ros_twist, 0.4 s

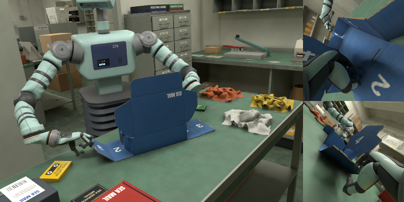R 513 -243 37, 18 53 -83, 27 79 55, 17, tips 14 17 90, 14 58 91, 5 36 62. L 522 142 22, 26 1 -96, 0 100 1, 0, tips 13 -27 91, 17 -39 88, 5 -40 53. Base. Camera 1414 -356 510, -87 37 -32, 42 91 -7

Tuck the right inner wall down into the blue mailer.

right_twist: {linear: {x: -0.004, y: 0.087, z: -0.047}, angular: {x: 0.05, y: -0.01, z: 0.01}}
right_gripper: {position: 0.009}
right_thumb: {thumb_x: 0.002, thumb_y: 0.012, thumb_z: 0.000}
right_index: {index_x: 0.003, index_y: -0.013, index_z: 0.000}
right_middle: {middle_x: 0.000, middle_y: 0.000, middle_z: 0.000}
left_twist: {linear: {x: 0.001, y: 0.000, z: 0.000}, angular: {x: 0.00, y: 0.00, z: 0.00}}
left_gripper: {position: 0.000}
left_thumb: {thumb_x: 0.000, thumb_y: 0.000, thumb_z: 0.000}
left_index: {index_x: 0.000, index_y: 0.000, index_z: 0.000}
left_middle: {middle_x: 0.000, middle_y: 0.000, middle_z: 0.000}
cmd_vel: {linear: {x: 0.000, y: 0.000}, angular: {z: 0.000}}
